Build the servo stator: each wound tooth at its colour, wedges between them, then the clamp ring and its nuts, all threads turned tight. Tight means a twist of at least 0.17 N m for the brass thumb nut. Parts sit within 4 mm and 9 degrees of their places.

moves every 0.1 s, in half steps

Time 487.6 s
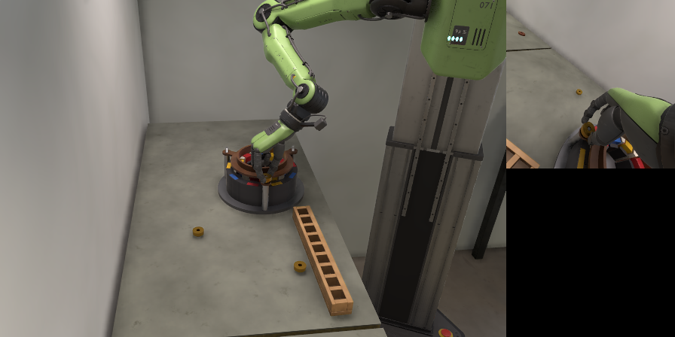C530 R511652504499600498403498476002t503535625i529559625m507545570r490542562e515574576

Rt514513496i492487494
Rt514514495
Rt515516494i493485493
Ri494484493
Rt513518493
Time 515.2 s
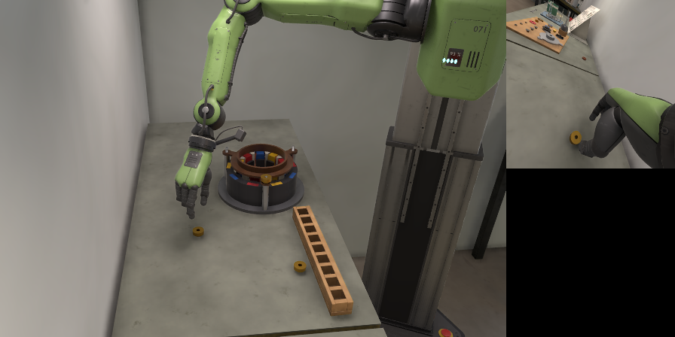C530 R469662480500600500461500408027t515518624i515576625m506544574r490540566e496556543

R500548496e500544500
R500540496e500544500
R500526496e500528500
hold
R500498500
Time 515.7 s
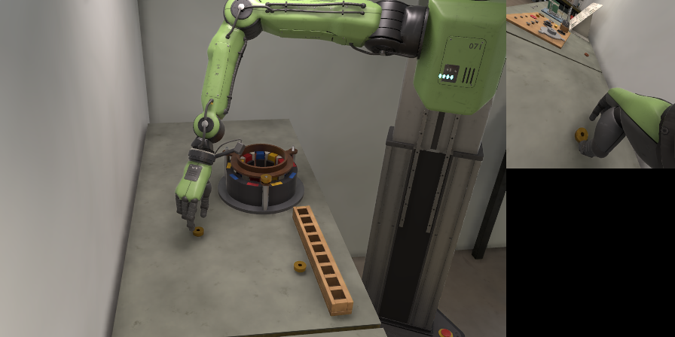C530 R469670479500600500462500408027t515518624i515576625m506544574r490540566e496564543

hold
hold
hold
R499500502
R499500502
hold
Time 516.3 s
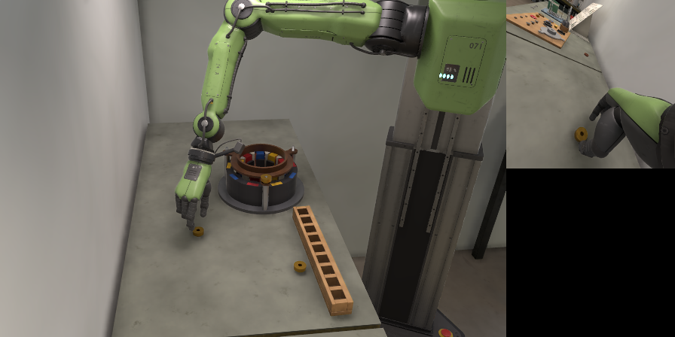C530 R469669479500600500462500408027t515518624i515576625m506544574r490540566e496564543

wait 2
R500502500
R500510500e500510500
R500524500e500524500
R500536500e500536500
R500536500e500536500
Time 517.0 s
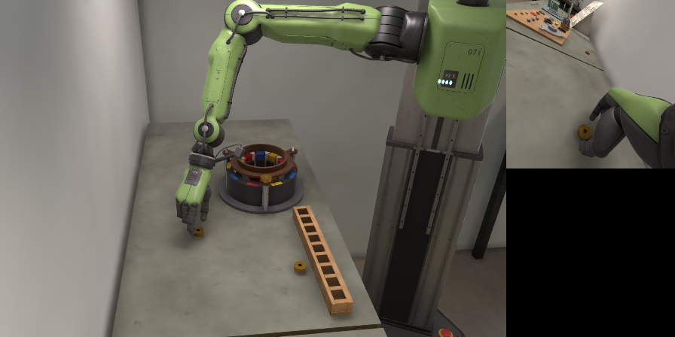C530 R469674479500600500462500408027t515518624i515576625m506544574r490540566e496569543

R500526500e500526500
hold
hold
hold
hold
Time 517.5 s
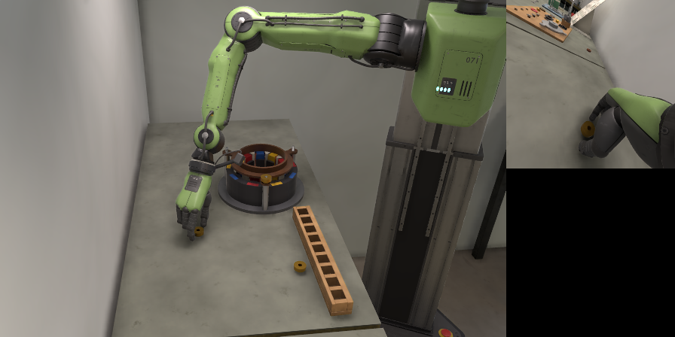C530 R468677479500600500462500408027t515518624i515576625m506544574r490540566e496572543

Rt500503500i500497500
Rt500505500i500496500
Ri500496500
Rt500504500i500496500
Rt500503500i500496500
Rt500503500i500496500
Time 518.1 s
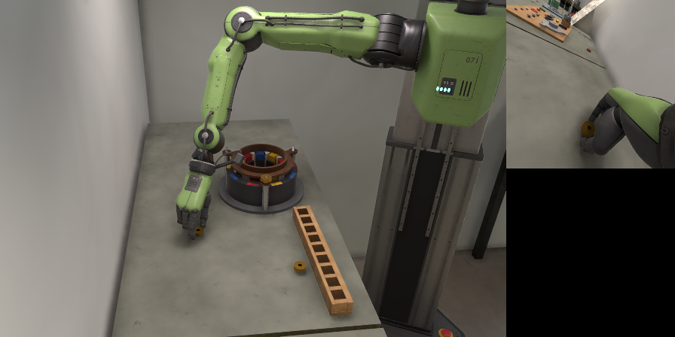C530 R468677479500600500462500408019t515523624i515571625m506544574r490540566e496572543

Rt500503500i500496500
Rt500503500i500496500
Rt500503500i500496500
Rt500503500i500496500
Rt500501500i500498500
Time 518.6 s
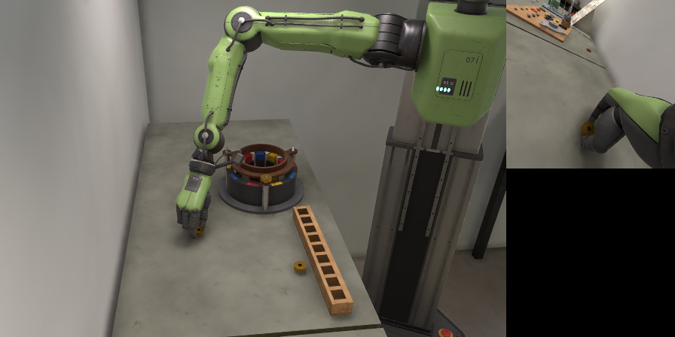C530 R468677479500600500462500408014t515526624i515567626m506544574r490540566e496572543

Rt500507498i501493498m500500498r500500498
Rt501513497i502487496m500500497r500500497
Rt501515496i502486496m500500497
Rt501515496i502485496m500500497r500500497
Rt501515496m500500497r500500497
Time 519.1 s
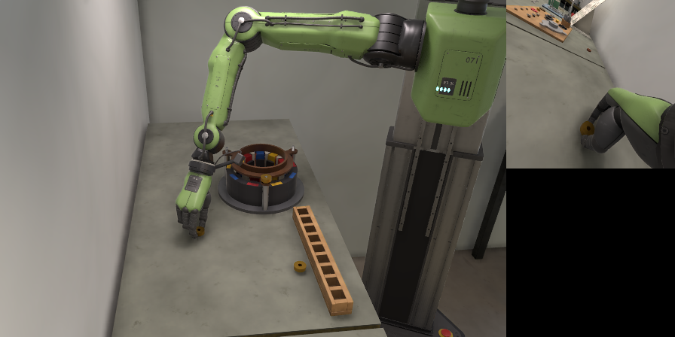C530 R468677479500600500462500408011t515528624i516565625m506544571r490540563e496572543

Rt501512497i502488497m500500497
Rt500507498i500493498m500500497r500501497
Ri500494498m500500497r500501497
Rm500500497
R500492500t501507499m500500497r500501498e500492500
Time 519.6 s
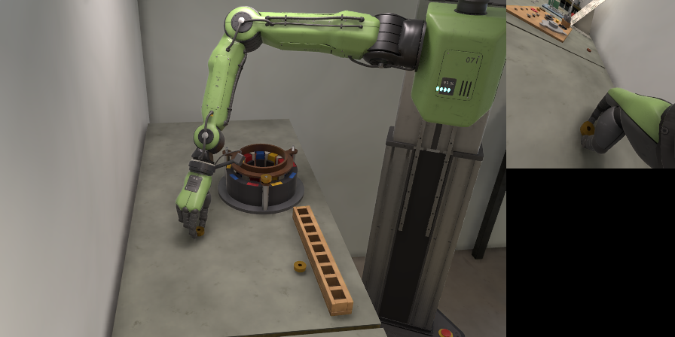C530 R468677479500600500462500408012t515528624i515566625m506544566r490541558e496572543

R500480500e500480500
R502466501e500466500
R502454501e500458500
R502442501e500454500
R502440501e500454500
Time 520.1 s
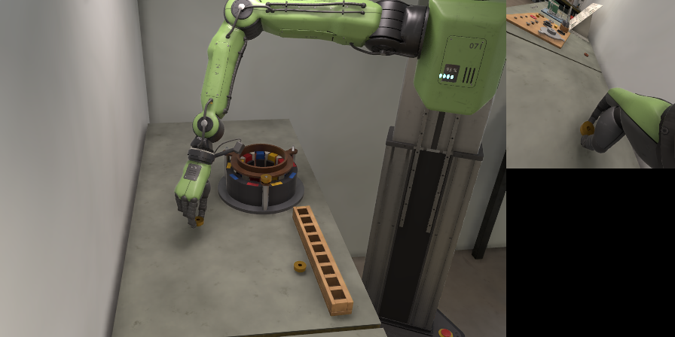C530 R468669479500600500462500408012t515527624i515566625m506544564r490542557e496563543

R503444503501500503500e500454500
R502446505e500456500
R504446506e500456500
R504448506e500456500
R504448506e500456500
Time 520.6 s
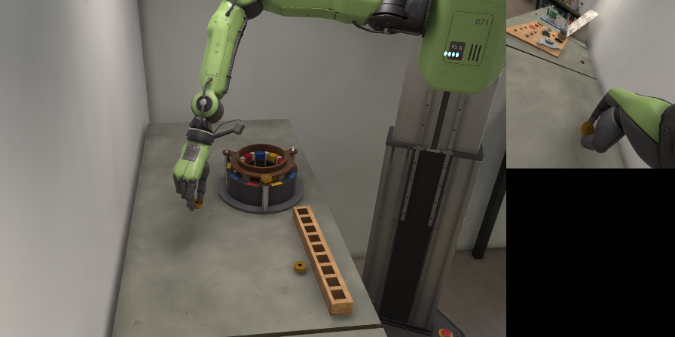C530 R468655479500600499462499407012t515527624i515566625m506544564r490542557e496551543

R502448505e500454500
R503452503e500456500
R503464503e500460500
R503480503e500478500
hold
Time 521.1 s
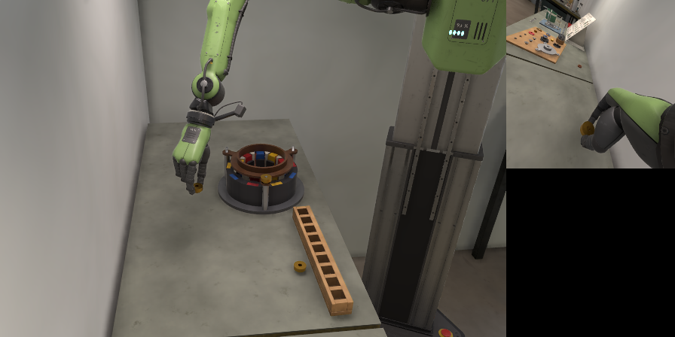C530 R469645479499600500462500408012t515527624i515566625m506544564r490542557e496540544

hold
hold
hold
hold
B499500495
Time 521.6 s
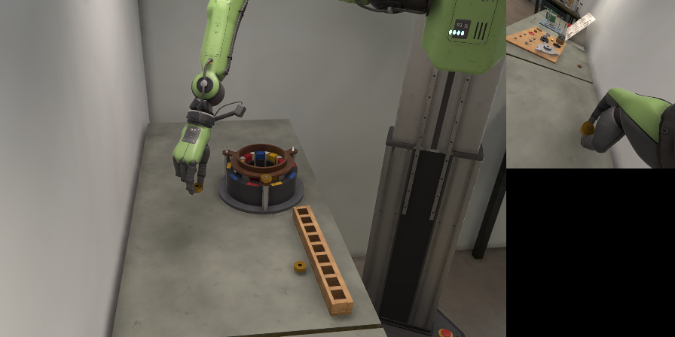C530 R469646479499600500462500408012t515527624i515566625m506544564r490542557e496541544

B498500482
B497500466
R499500504 B495500451
R498500506 B493500440
Rt499508498m500501499r500501499 B492500432
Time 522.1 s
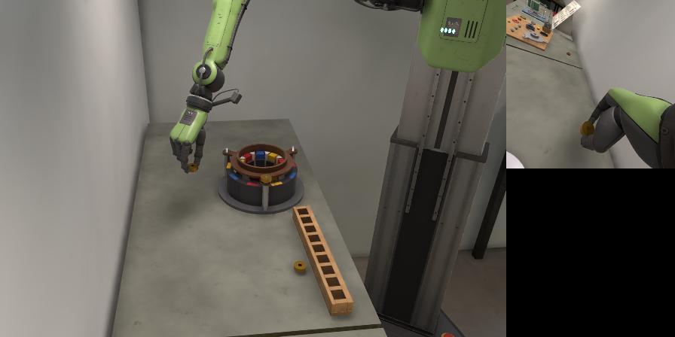C530 R463646508499600500448500415012t515527624i515566625m506544564r490542557e500540563

B492501428
B492501428
B493501432
R501500498 B494500440
Rt501507498 B494500450
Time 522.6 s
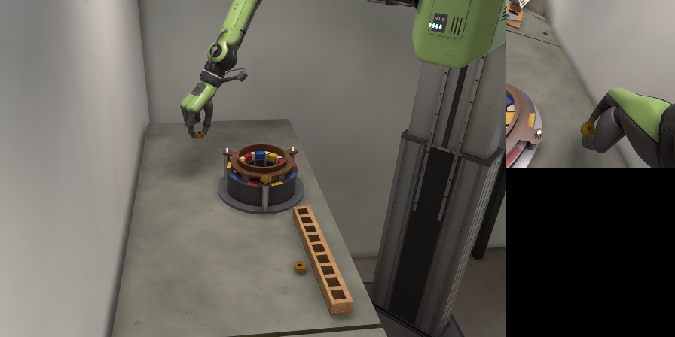C530 R465646552499600500428500430013t514528624i515566625m506545563r490543556e514541597

B496500463
R501498496 B498500478
hold
R498500493
hold
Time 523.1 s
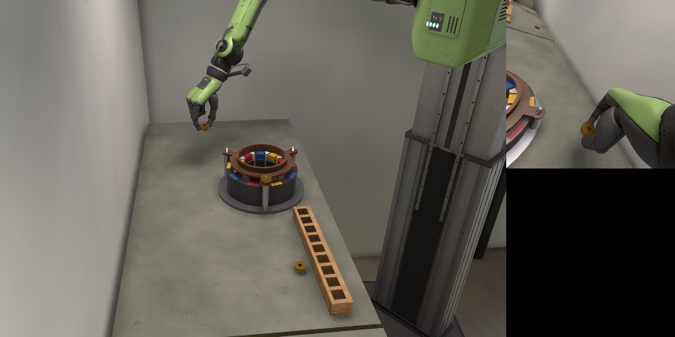C530 R467646562499600500424500435013t514528624i515566625m506545563r490543556e520541607

hold
hold
R514498486500496500500t502507499
R527498467500490500500
R540494451498484499500
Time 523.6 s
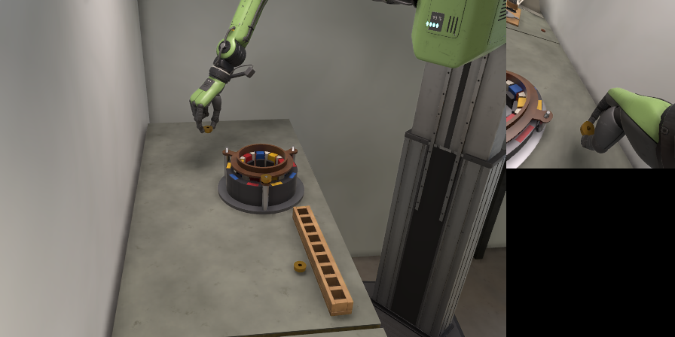C530 R470645557499600500428500431013t515528624i515566625m506545563r490543556e519540606

R546492445498480499500
R553490443498480499500
R554490447499480497500
R541490460499484497500
R527494474500490500500
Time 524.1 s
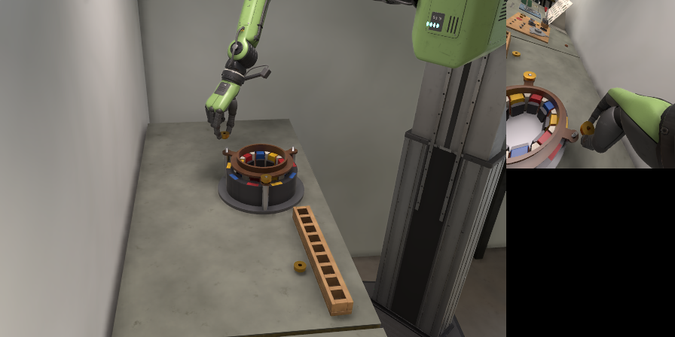C530 R482643544501600499440500420013t515528624i515566625m506545563r490543556e518538604

R514496486500496500500
hold
hold
hold
hold
R502504501
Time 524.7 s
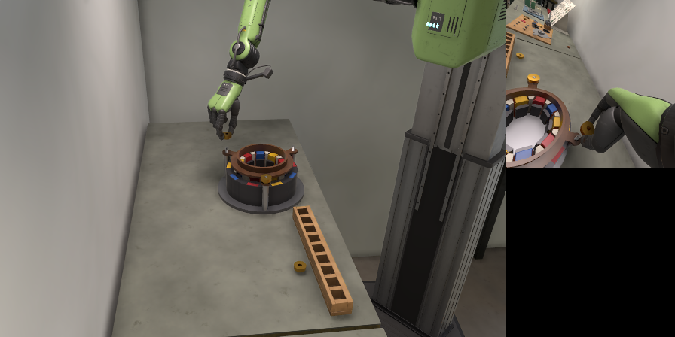C530 R483643543501600499441500419013t515528624i515566625m506545563r490543556e518537603

R502516501e501518503
R500526500e502528501
R498526499e500528500
R499514497e500516500
hold
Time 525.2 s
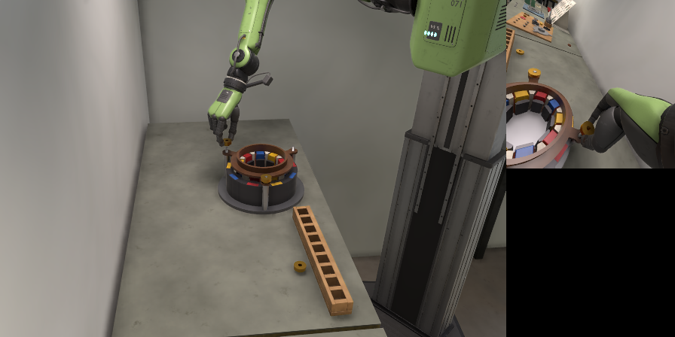C530 R483648543501600499441499419013t515528624i515566625m506545563r490543556e518543603

hold
hold
hold
R499502502
R499502504
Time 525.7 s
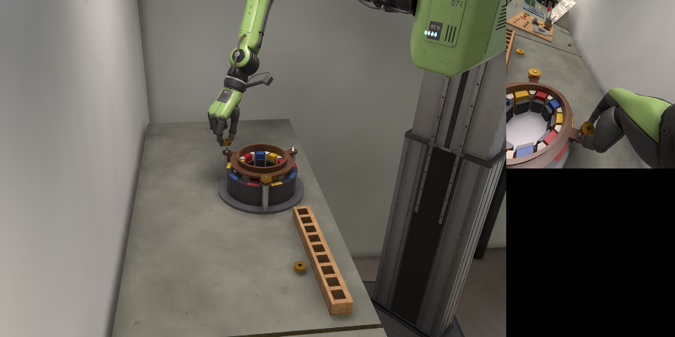C530 R483648543501600499441500419013t515528624i515566625m506545563r490543556e518542603

hold
hold
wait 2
R500502500
hold
R500504500t499508498i501493499
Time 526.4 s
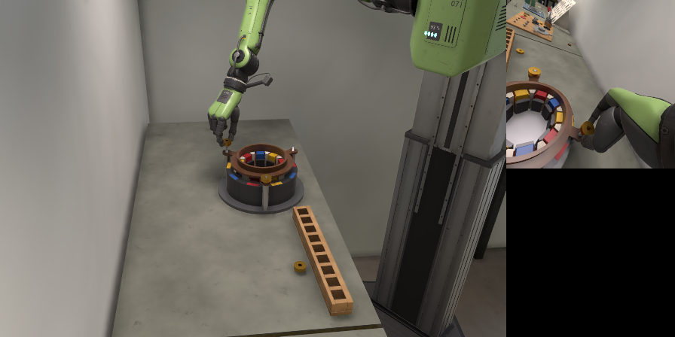C530 R483648543501600499441500419013t515528624i515566625m506545563r490543556e518543604

R501506498
R501508498
R501508498
R500508500
R500508500t501507498
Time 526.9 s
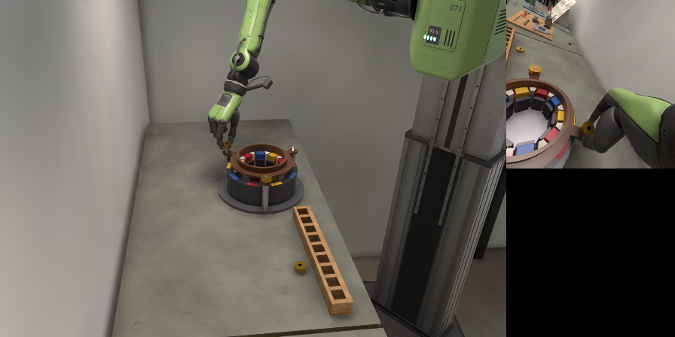C530 R483651543501600499441500419012t514528624i515566626m506545563r490543556e518545604

R500508500
R500508500
R500506500
R500504500
hold
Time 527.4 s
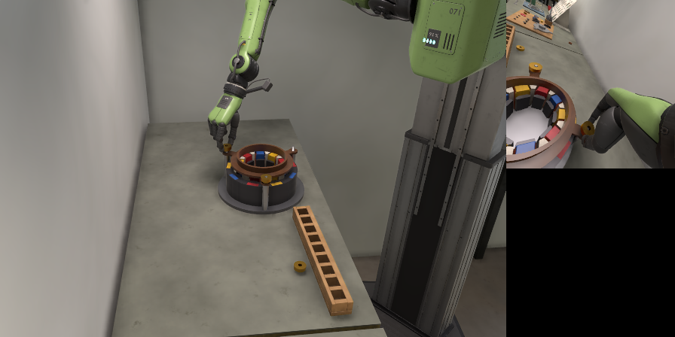C530 R483652543501600499441500419012t514528624i515566626m506545563r490543556e518547604

R500502500
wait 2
Rt501508499i501492498
Rt501507499
Rt501515496i502485496m500500501r500500501
Rt500500499i500500499m500500502
Rt499495499i500505500m500500503r500499502
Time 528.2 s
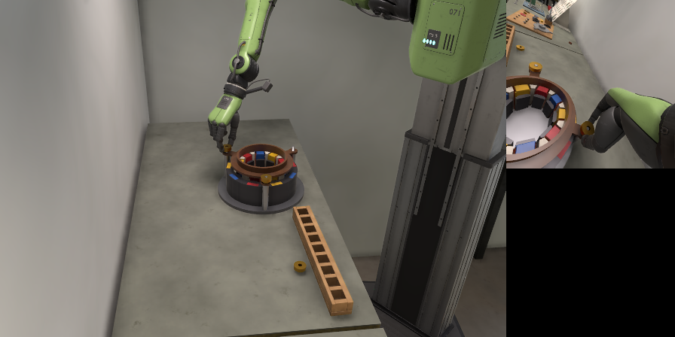C530 R483653543501600499441500419012t515528624i515566625m506545564r490543557e518547604

Rt495496500i505505500m500500503r500499502
Rt489499500i511501500r500499503
Rt485505500i515495500m500500502
Rt486508500i513492500r500500502
Rt494510500i505491500m500500502
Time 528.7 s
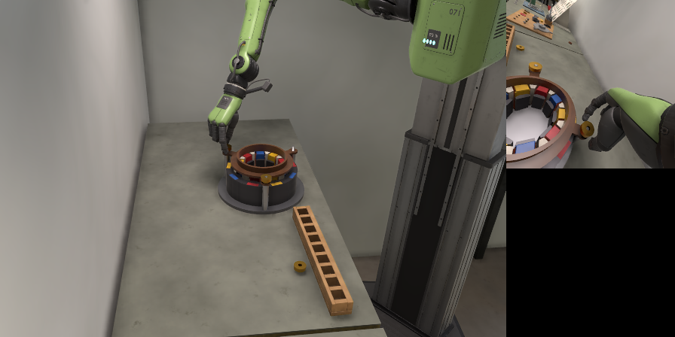C530 R483653543501600499441500419010t498529624i531564626m506545568r490542560e518547604

Rt505514500i496487498r500500501
Rt513517498i491483495
Rt515510499i492486496m500500501r500500501
Rt514509498i493487495
Rt514509498
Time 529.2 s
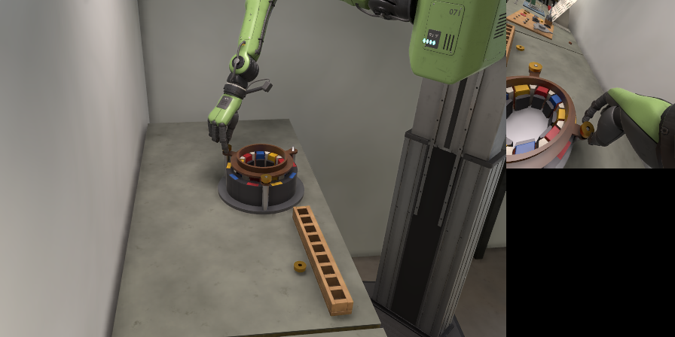C530 R483652543501600499441500419004t503534624i528561626m506545570r490542562e518547604

Rt513511497i493486494
Rt513513496
Rt513514495i493485494
Rt513515494
Ri495483494r500500501
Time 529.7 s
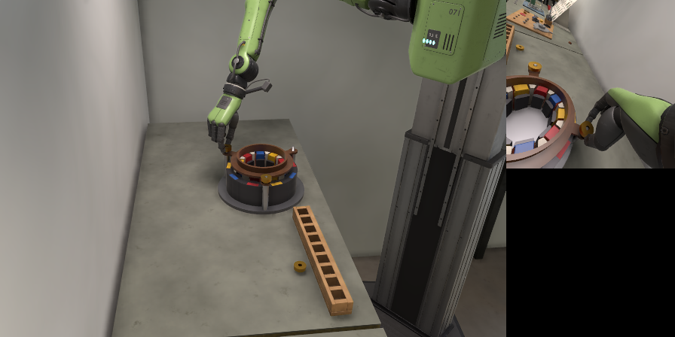C530 R483653543500600499441500419009t511530624i520565626m506545570r490542562e518547604

Rt510517494
Rt503498500i496501500m500500501
Rt501496500i499504500
Rt500495500i500506500
R503498499501500498500t498496499i503504499
